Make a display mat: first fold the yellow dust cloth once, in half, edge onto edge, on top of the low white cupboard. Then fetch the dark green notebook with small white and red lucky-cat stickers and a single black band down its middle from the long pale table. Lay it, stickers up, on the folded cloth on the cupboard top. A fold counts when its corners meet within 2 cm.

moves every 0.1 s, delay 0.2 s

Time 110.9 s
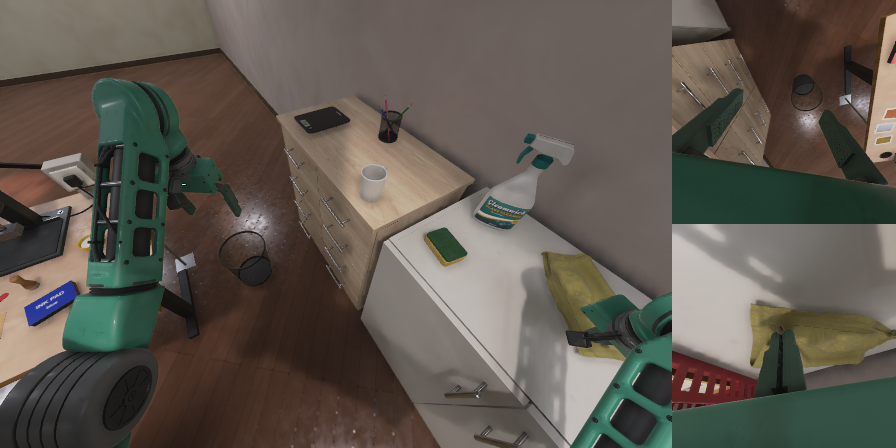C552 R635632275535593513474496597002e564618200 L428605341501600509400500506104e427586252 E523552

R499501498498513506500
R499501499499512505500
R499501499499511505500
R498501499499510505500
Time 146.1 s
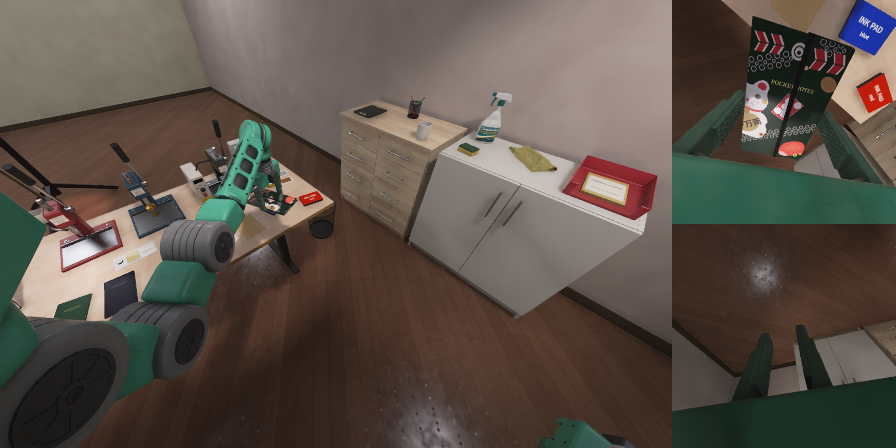C546 R589633245516598513436500577030e516616183 L442639415500600500542500591094e434589321 E562546

B570520457
B569520458
B567519459
B564519461
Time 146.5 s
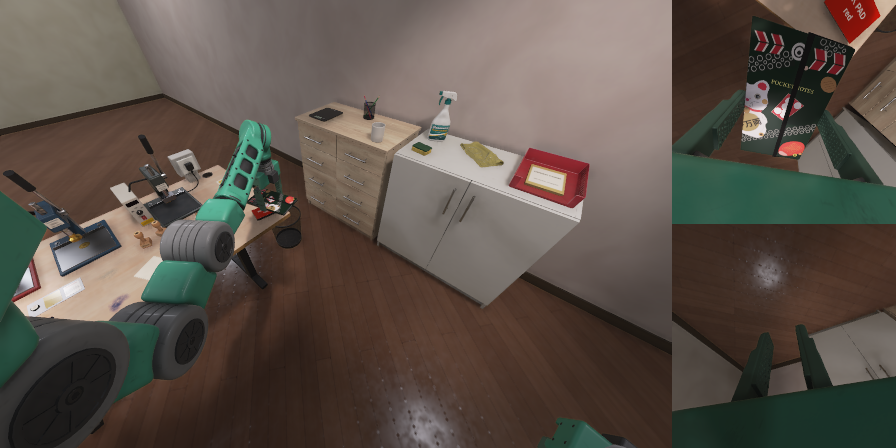C546 R589633245516598513436500577030e514616181 L442639415500600500542500591094e430589318 E562546

B560518463
B555517466
B551515469
B545513473
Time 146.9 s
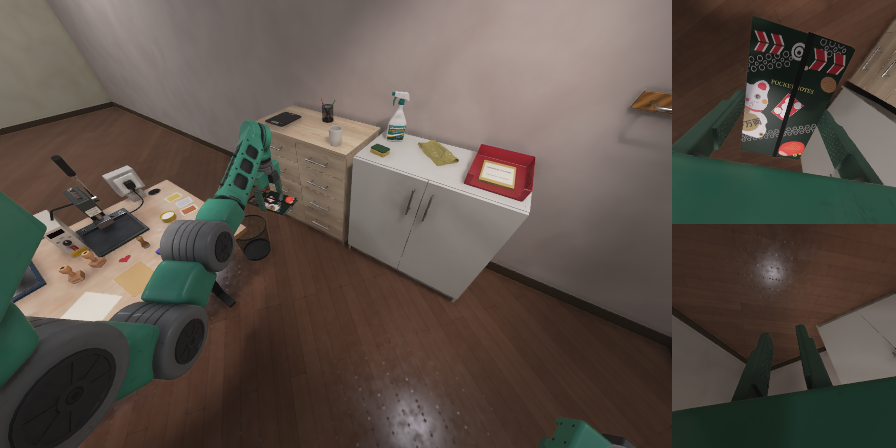C546 R589633245516598513436500577030e516616183 L442639415500600500542500591094e434589321 E562546

B540512476
B533511479
B527509483
B520506488
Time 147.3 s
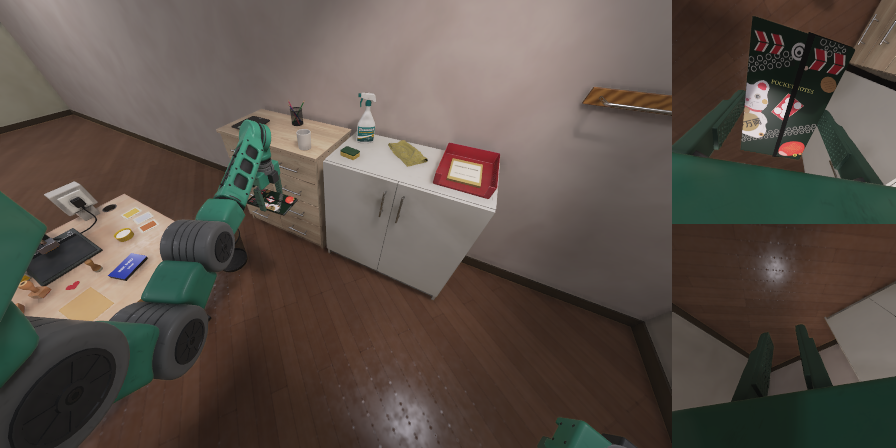C546 R590633245516598513436500577030e515616182 L442639415500600500542500591094e432589320 E562546

B513504493
hold
B503503498
B506507497
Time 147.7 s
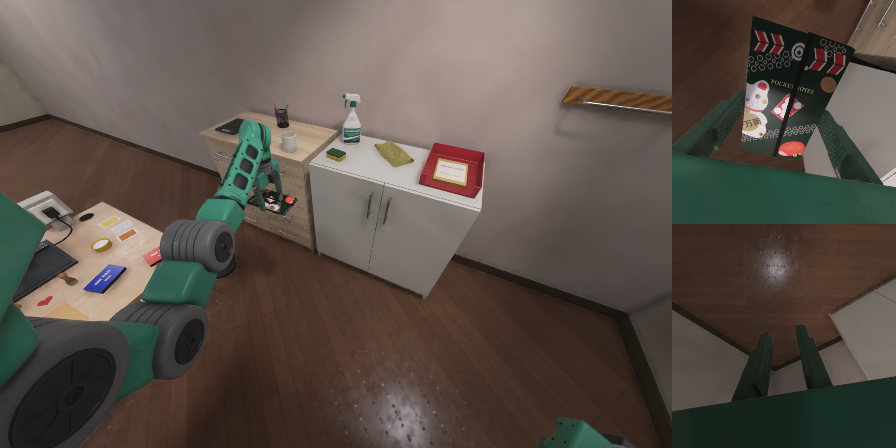C546 R590633245516598513436500577030e516616183 L442639415500600500542500591094e434589321 E562546

B512512494
B518518491
B523523489
B528528487
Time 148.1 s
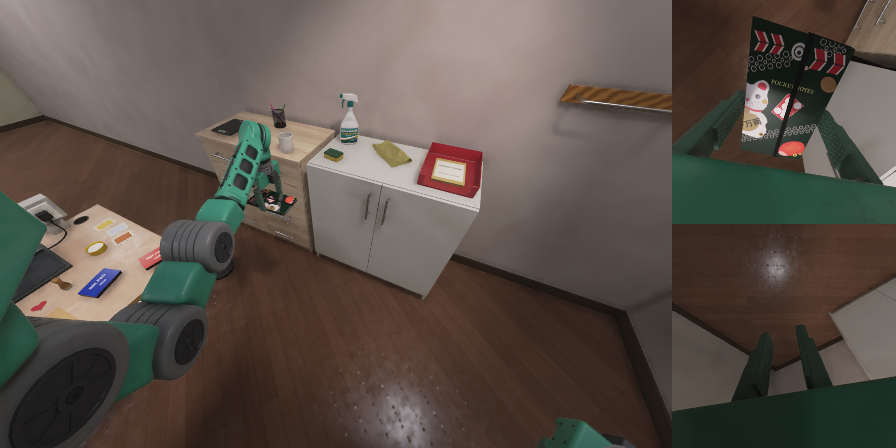C546 R589633245516598513436500577030e516616182 L442640414500600500542500591094e433589320 E562546

B533532485
B537536482
B541540480
B543543479
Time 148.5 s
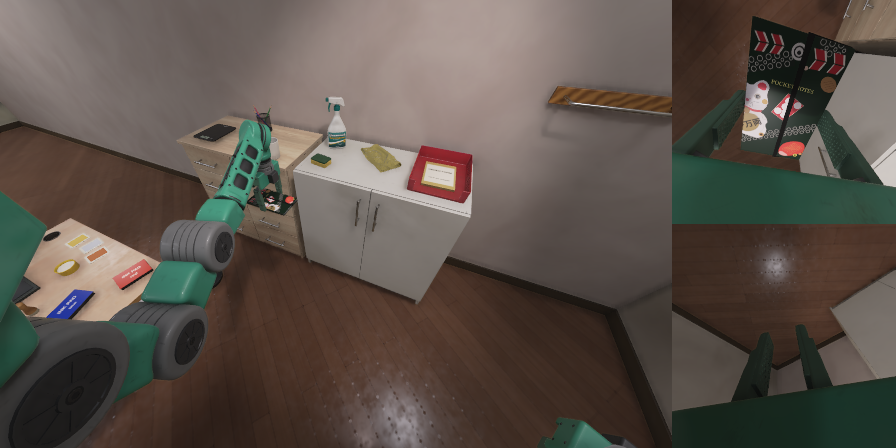C546 R589633245516598513436500577030e516616181 L442640414500600500542500591094e433589319 E562546

B547546478
B549547477
B551549476
B551550476
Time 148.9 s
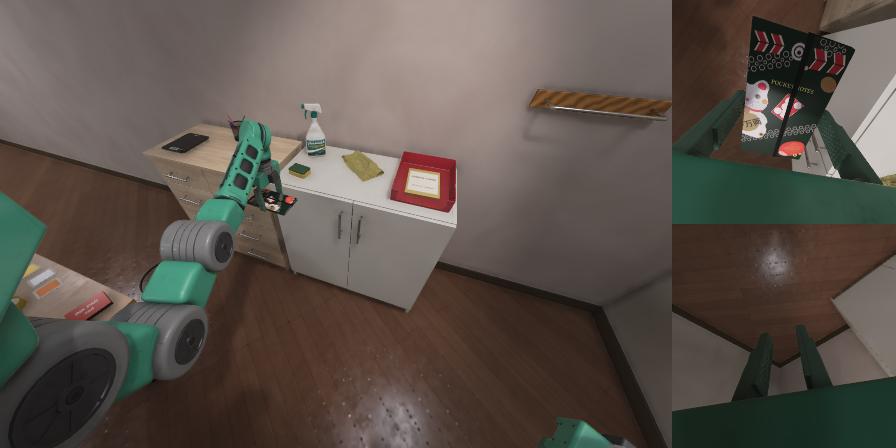C546 R589633245516598513436500577030e515616180 L442639415500600500542500591094e432589318 E562546

B553552475
B552551475
B552551475
B551549476
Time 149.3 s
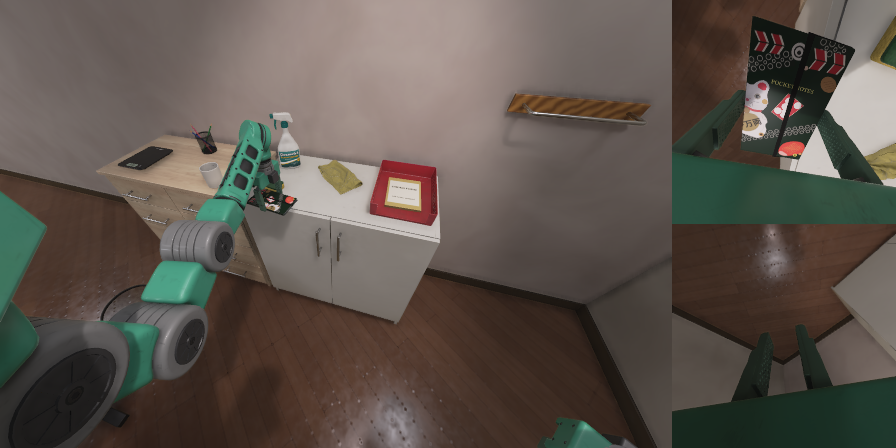C546 R589633245516598513436500577030e516616183 L442639415500600500542500591094e434589321 E562546

B549548477
B547546478
B544543479
B542541480
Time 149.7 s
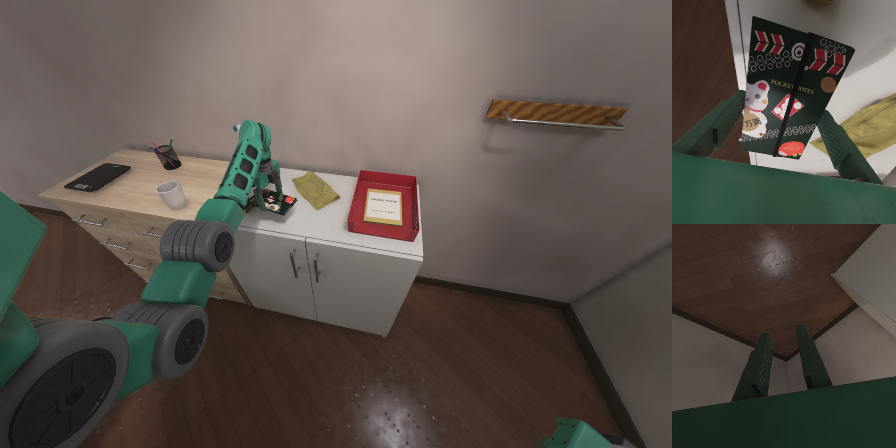C546 R589633245516598513436500577030e516616183 L442639415500600500542500591094e434589321 E562546

B538537482
B534533484
B529529486
B524525488
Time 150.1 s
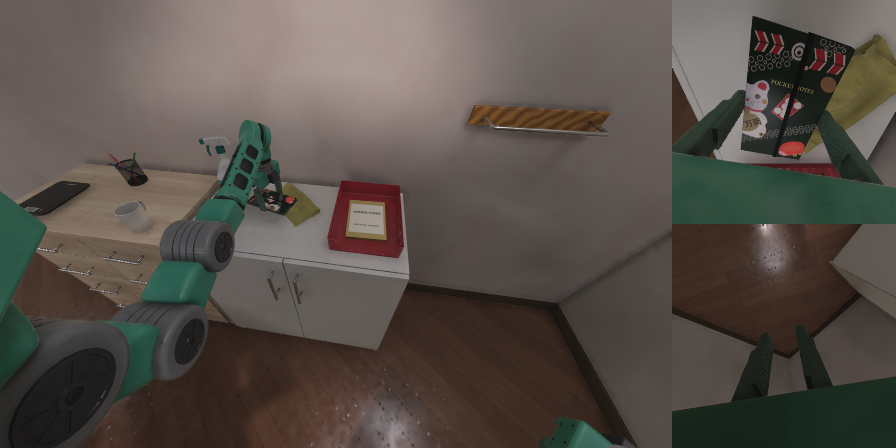C546 R589633245516598513436500577030e516616183 L442639415500600500542500591094e434589321 E562546

B519519491
B514514493
B509509496
hold
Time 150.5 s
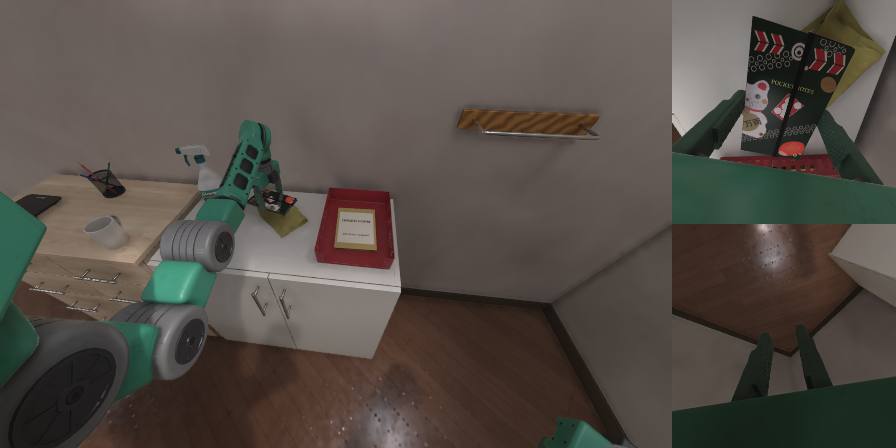C546 R589633245516598513436500577030e516616183 L442639415500600500542500591094e434589321 E562546

hold
hold
hold
hold
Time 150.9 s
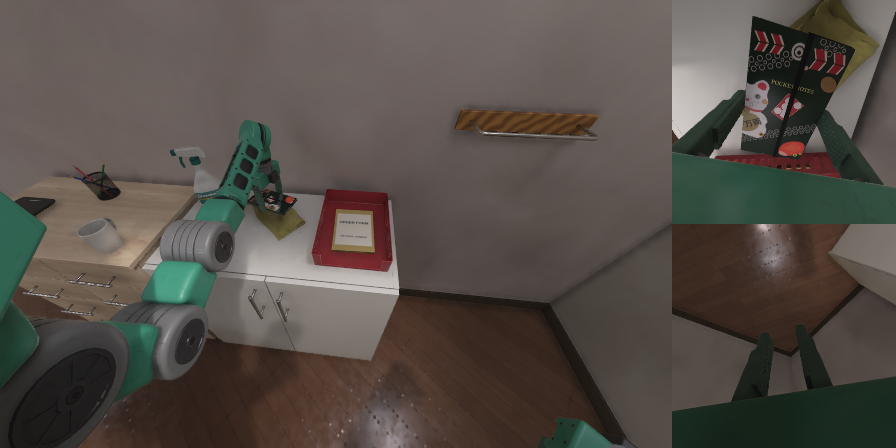C546 R589633245516598513436500577030e516616183 L442640415500600500542500591094e434589322 E562546

hold
hold
hold
L500500502500505500500
L501501505500510500500
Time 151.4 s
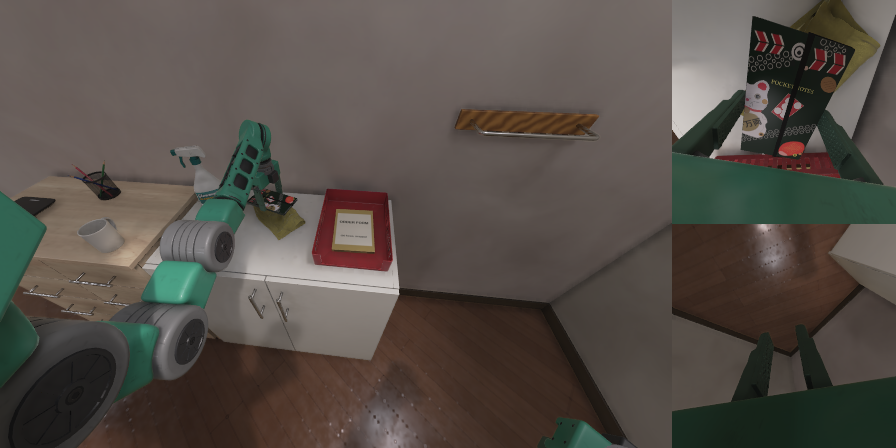C546 R589633245516598513436500577030e516616183 L442639415500600500542500591094e434589321 E562546

Re500499500 L501503507500515500500e501503506
L501505507500517500500
L501507506500517500500
L501508506501515500500
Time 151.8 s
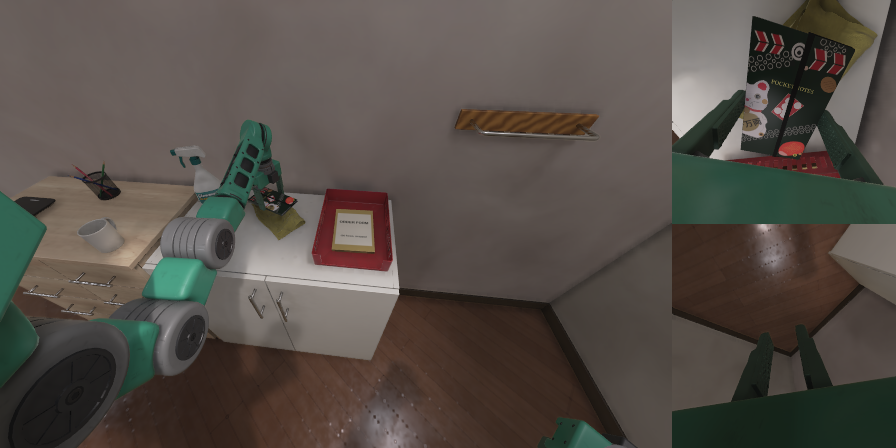C546 R589633245516598513436500577030e516615183 L442640417500600500556500583094e434589324 E562546

L501510506501513500500
L500511505500511500500
L500511504500509500500
L500512503500506500500
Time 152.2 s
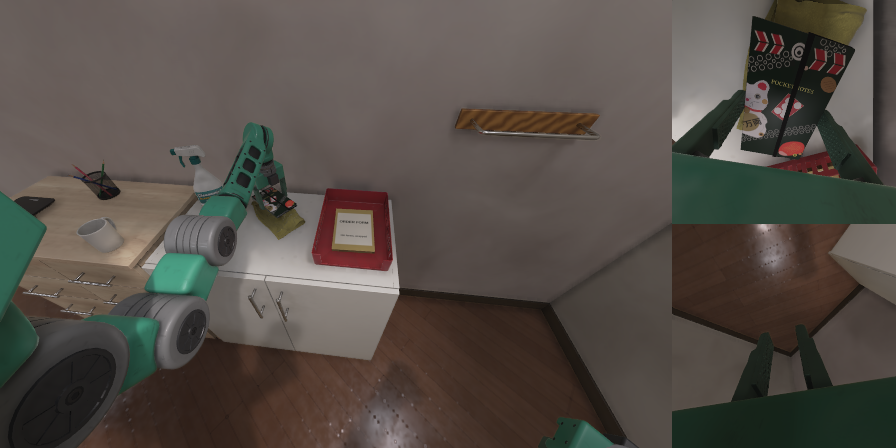C546 R589633245516598513436500577030e516615183 L443644419500600500572500569094e435588325 E562546

L501513501500504500500
L500514500
L500516500
L500518501
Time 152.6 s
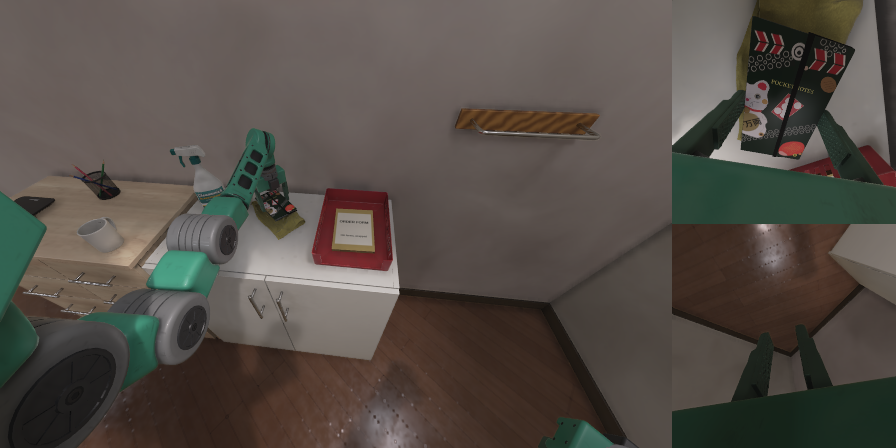C546 R589633245516598513436500577030e516615183 L443649420500600500578500563094e435590326 E562546

L500517500
L500513500
L500507500
hold
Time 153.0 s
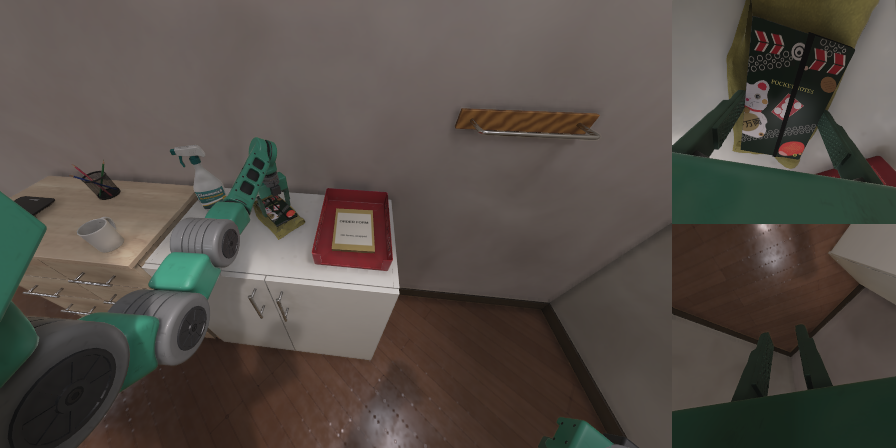C546 R589633245516598513436500577030e516615183 L443656420500600500578500563094e435593326 E562546

hold
L500500500
L500502500
L500505500
